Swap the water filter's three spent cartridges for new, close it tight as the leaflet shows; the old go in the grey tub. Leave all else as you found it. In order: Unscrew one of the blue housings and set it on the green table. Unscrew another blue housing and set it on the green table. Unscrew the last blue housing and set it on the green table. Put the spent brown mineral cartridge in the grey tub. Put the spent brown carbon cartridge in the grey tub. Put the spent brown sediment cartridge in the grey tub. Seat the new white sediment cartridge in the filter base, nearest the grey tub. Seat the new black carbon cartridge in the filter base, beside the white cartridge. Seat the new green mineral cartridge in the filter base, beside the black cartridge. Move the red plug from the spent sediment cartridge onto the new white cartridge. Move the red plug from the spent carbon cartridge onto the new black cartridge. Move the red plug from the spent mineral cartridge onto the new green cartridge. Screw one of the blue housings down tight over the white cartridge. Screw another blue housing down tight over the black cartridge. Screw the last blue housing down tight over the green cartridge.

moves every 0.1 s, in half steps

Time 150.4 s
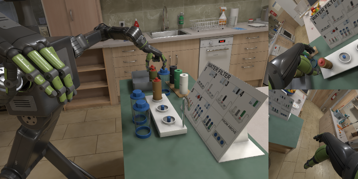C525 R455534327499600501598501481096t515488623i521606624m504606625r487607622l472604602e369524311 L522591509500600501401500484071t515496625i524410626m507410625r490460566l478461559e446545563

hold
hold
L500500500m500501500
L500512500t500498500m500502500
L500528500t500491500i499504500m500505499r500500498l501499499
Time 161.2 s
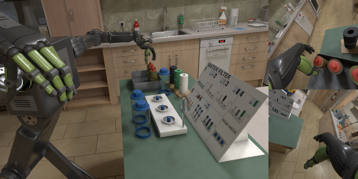C525 R455534328499600501598501481096t515488623i521606624m504606625r487607622l472604602e369524311 L520606608500600500431500428071t515496624i524410625m507410625r490460562l478461558e431552567

L528414455500510500500r500500502
L548446426500516500500r500500502
L562480406500520500500r500500502
L567496401500522500500r500500502
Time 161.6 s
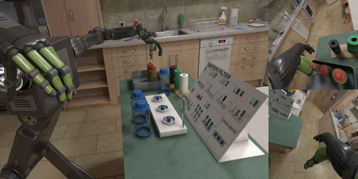C525 R455534328499600501598501480096t515488623i521606624m504606625r487607622l472604602e369524311 L532597591500600500422500437071t515496624i524410625m507410625r490460565l479461559e435550566

L567498401500520500500
L566498399500520500500
L566498399500522500500
L566498399500522500500e561478473
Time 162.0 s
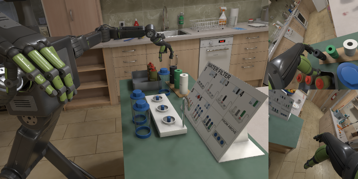C525 R455534328499600501598501480096t515488623i521606624m504606625r487607622l472604602e369524311 L547597569500600501413500450071t515496624i524410625m507410625r490460565l479461559e447546562

L565496401500520500500e562474469
L565494401499520499500
L563496402499520499500
L559498409500520500500
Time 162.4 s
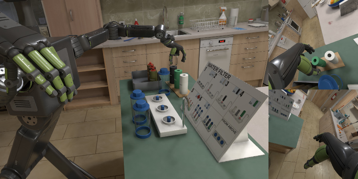C525 R455534328499600501598501481096t515488623i521606624m504606625r487607622l472604602e369524311 L561597548500600500407500464071t515496624i524410625m507410625r490460565l479461559e461542554

L551502423500518500500
L532510450
L514516477499504499500
L503510494
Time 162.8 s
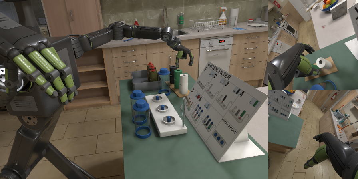C525 R455534327499600501598501480096t515488623i521606624m504606625r487607622l472604602e369524311 L568600538499600500404499471071t515496624i524410625m507410625r490460565l479461559e469542548

L497500500
hold
hold
hold
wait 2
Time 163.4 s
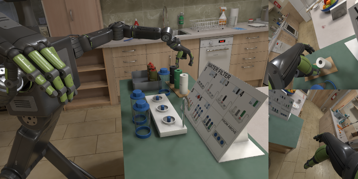C525 R455534327499600501598501481096t515488623i521606624m504606625r487607622l472604602e369524311 L568600538500600500404500471071t515496624i524410625m507410625r490460565l479461559e469542548

L496500501
hold
hold
hold
L499508501t500497500i500501500m500502500
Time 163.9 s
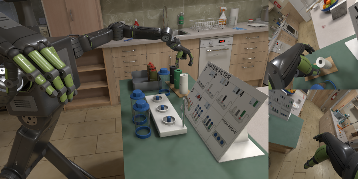C525 R455534328499600501598501480096t515488623i521606624m504606625r487607622l472604602e369524311 L567601539500600500404500471071t515496624i524410625m507410625r490460565l479461559e469542548

L499522501t500492500i500504500m500504500r500500498l500499498
L499542501t500497500i500501500m500501500r500500501l500499500
L499556501501500499500t500501500e508510494
L499558501t500504500
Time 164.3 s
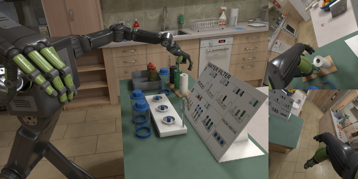C525 R455534328499600501598501480096t515488623i521606624m504606625r487607622l472604602e369524311 L567610539500600500404500471065t515492624i524412625m507412625r490460566l478460559e470544548

L499550501
L497540500
L497526500
L497512500
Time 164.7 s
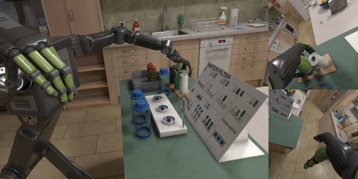C525 R455534328499600501598501480096t515488623i521606624m504606625r487607622l472604602e369524311 L567619539500600500404500471068t515494624i524412625m507412625r490460566l478460559e472548546

hold
L499498499
hold
Lt500495500i500505500m500505500
hold
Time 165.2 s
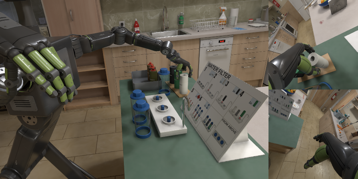C525 R455534328499600501598501481096t515488623i521606624m504606625r487607622l472604602e369524311 L567620539500600500404500471066t515494624i524412625m507413625r490460566l478460559e472548546

Lt500495500i500505500m500505500
Lt500495500i500505500m500505500
Lt500496500i500505500m500505500
Lt500496500i500505500m500505500
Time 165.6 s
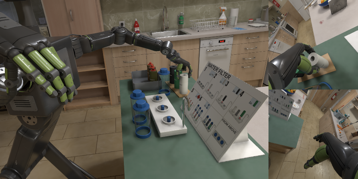C525 R455534328499600501598501480096t515488623i521606624m504606625r487607622l472604602e369524311 L567620539500600500404500471052t515487624i524420625m507420625r490460566l478460559e472548546

L499496501500498500500t500496500i500505500m500505500
Lt500496500i500505500m500505500
Lt500501500i500505500m500502500
Lt500495499i499502499m500502499r500500499
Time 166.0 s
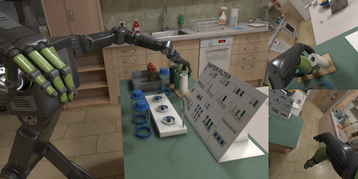C525 R455534328499600501598501480096t515488623i521606624m504606625r487607622l472604602e369524311 L567620539500600500405500470048t515487625i524425626m507424626r490460566l478460559e472548546

Lt501483498i499506499m499507498r500500497l501500498
Lt502472494i499511498m499512497
Lt502471493i499513497m499513496r500500497l501500497
Lt502471493i499516497m500515496r500500497
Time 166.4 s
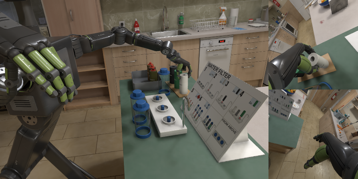C525 R455534328499600501598501480096t515488623i521606624m504606625r487607622l472604602e369524311 L567620539500600500405500470044t515483624i524424625m506424625r490460563l479460557e472548546

Lm500516495l501500498
Lr500500497l500500498
Li498515497l500500498
L497494500
L499484499r500499497l500499498
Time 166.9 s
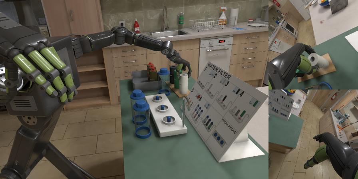C525 R455534328499600501598501481096t515488623i521606624m504606625r487607622l472604602e369524311 L567619539500600500405500470043t515483624i524425625m506424625r490460560l479460554e472548546

L497468500
L497448500
L497428500m500515496r500499498l500499498
L497406500
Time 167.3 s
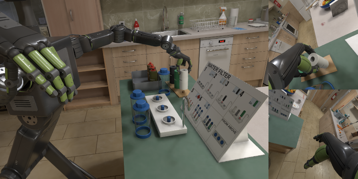C525 R455534328499600501598501480096t515488623i521606624m504606625r487607622l472604602e369524311 L567609539500600500405500470043t515483624i524425625m506424625r490459557l478459552e470545548

L497390500e492462503
L499380499r500498499e497458497
L493380496e493464499
L474392486e484468507
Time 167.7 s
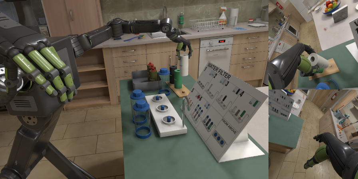C525 R455534328499600501598501481096t515488623i521606624m504606625r487607622l472604602e369524311 L567585539500600500405500470043t515483624i524425625m507424625r490457556l478458551e468537548

L453410470500504500500e472474517
L428444454500506500500
L405480442501508501500
L398496435500510500500
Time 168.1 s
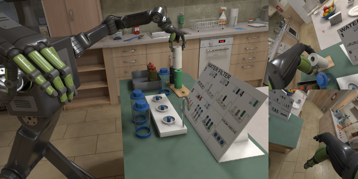C525 R455534328499600501598501481096t515488623i521606624m504606625r487607622l472604602e369524311 L553572530501600501403501474043t515483624i524425625m507424625r490457556l478458551e459535555

L399500434499510501500
L399502434500508503500
L401506435500508503500
L415530444499508501500
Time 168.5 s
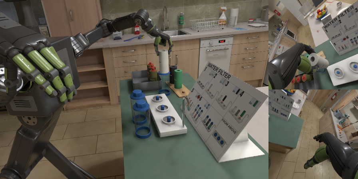C525 R455534328499600501598501481096t515488623i521606624m504606625r487607622l472604602e369524311 L534572517501600501402501479043t515483624i524425625m507424625r490457556l478458551e450539560

L433556456499506501500
L460580475
L486590489
L497592497
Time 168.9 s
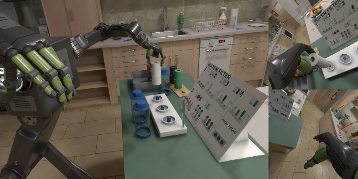C525 R455534327499600501598501480096t515488623i521606624m504606625r487607622l472604602e369524311 L522588509501600501402501483043t515483624i524425625m507425625r490457556l478458551e446544562

L499584499e497506500
L499562499
L499536499
L497518500
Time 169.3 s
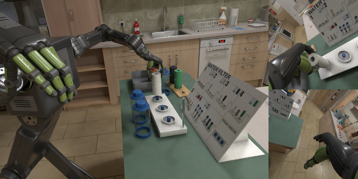C525 R455534328499600501598501480096t515488623i521606624m504606625r487607622l472604602e369524311 L522603509500600501401500483043t515483624i524425625m507425625r490457556l478458551e446545562

hold
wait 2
L501500501
L501504501
L500506503
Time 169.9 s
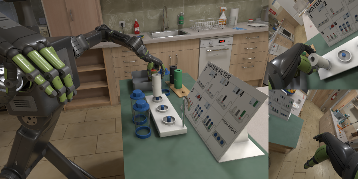C525 R455534328499600501598501481096t515488623i521606624m504606625r487607622l472604602e369524311 L522604509500600500401500483043t515483624i524425625m507425625r490457556l478458551e446546562

L500508503t503470492
L500508503
L500508500
L500510500
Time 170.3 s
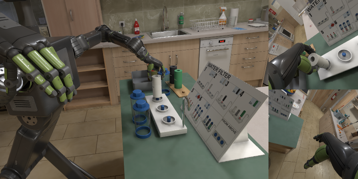C525 R455534328499600501598501481096t515488623i521606624m504606625r487607622l472604602e369524311 L522606510500600500401500483043t515483624i524425625m507424625r490457556l478458551e446546562

L500510500
L499510501
L497508500
L499508499
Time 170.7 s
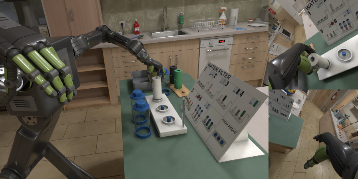C525 R455534328499600501598501480096t515488623i521606624m504606625r487607622l472604602e369524311 L522609510500600501401500483043t515483624i524425625m507424625r490457556l478458551e447546562

L500510500
L500510500
L500508500
L500508500
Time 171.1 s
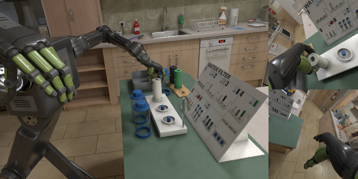C525 R455534328499600501598501480096t515488623i521606624m504606625r487607622l472604602e369524311 L522611510500600501401500483043t515483624i524425625m507424625r490457556l478458551e448547562

L497510500
L497510500
L500508500
L499498501
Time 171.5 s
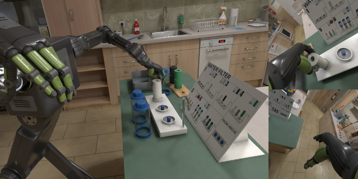C525 R455534327499600501598501480096t515488623i521606624m504606625r487607622l472604602e369524311 L522613509501600500401501483043t515483624i524425625m507424625r490457556l478458551e448547562

hold
hold
hold
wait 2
Lt502476495i498512498m499512497
